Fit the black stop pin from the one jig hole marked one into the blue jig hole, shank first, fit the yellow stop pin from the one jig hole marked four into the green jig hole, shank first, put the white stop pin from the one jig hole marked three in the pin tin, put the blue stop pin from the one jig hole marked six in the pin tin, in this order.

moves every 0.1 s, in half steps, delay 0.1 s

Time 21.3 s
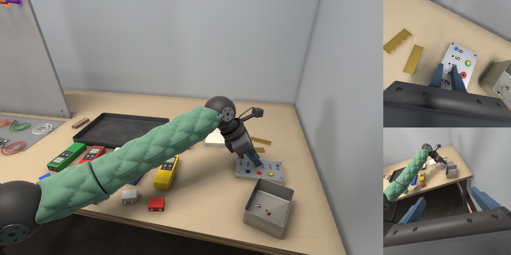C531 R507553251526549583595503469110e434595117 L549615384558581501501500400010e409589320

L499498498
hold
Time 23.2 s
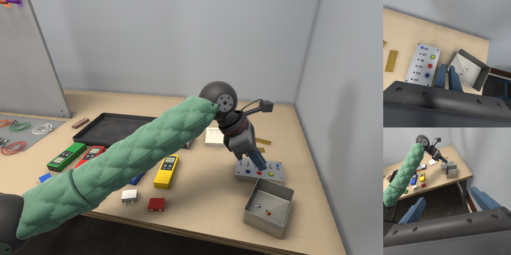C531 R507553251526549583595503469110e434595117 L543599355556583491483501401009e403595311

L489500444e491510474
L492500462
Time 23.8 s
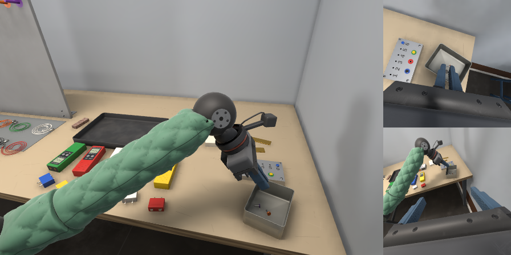C531 R507553251526549583595503469110e434595117 L541599344556583491483500402009e400597306

hold
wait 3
L513506501
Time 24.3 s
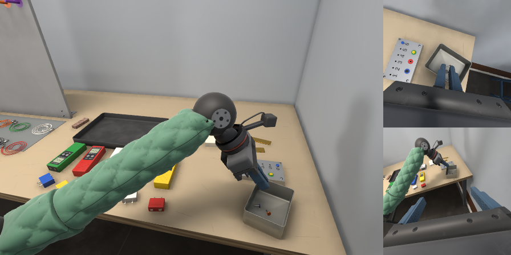C531 R507553251526549583595503469110e434595117 L541599344556583491483500402009e400597306

L527518500
L537536500
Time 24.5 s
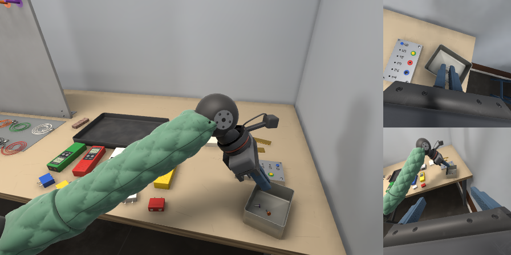C531 R507553251526549583595503469110e434595117 L544601344556583490483500402009e402596305

L538552502
L524556499e517494500
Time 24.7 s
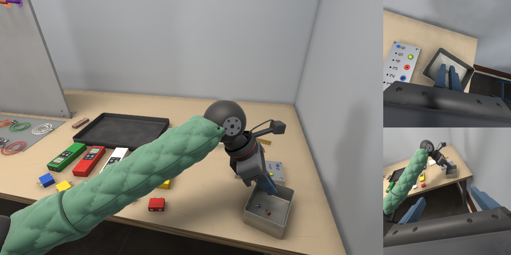C531 R507554251526549583595503469110e434595117 L549607344555583490483500402009e405595305

L506546501e503498500
L496532501
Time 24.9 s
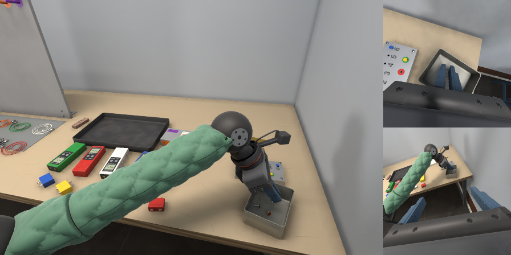C531 R507554251525549583595503469110e434595117 L550612344555583490483500402009e404596305

L496516501500498500511
L497506500
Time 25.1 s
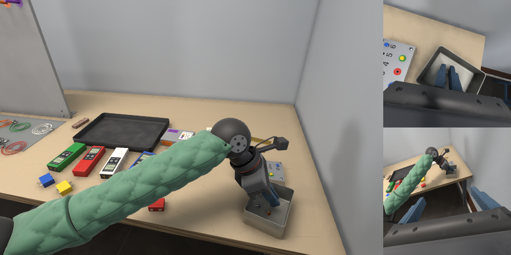C531 R507553251526549583595503469110e434595117 L550615344555583491483500401009e404596304

L500500500500500500500
hold
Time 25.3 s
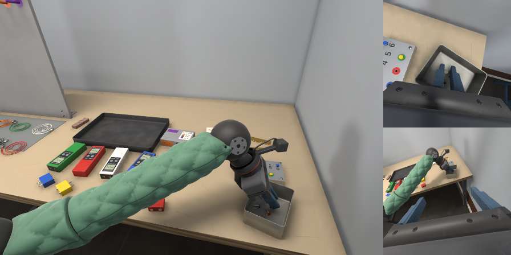C531 R507553251526549583595503469110e434595117 L550615344555583491483500401020e404596304

hold
hold
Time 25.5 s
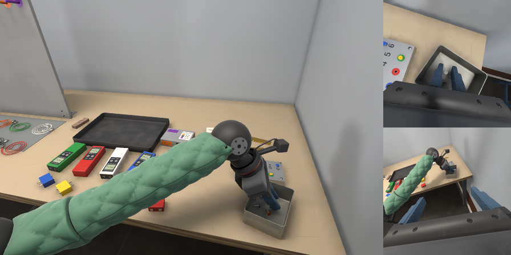C531 R507554251526549583595503469110e434595117 L550615344555583491483500401020e404596304

hold
hold
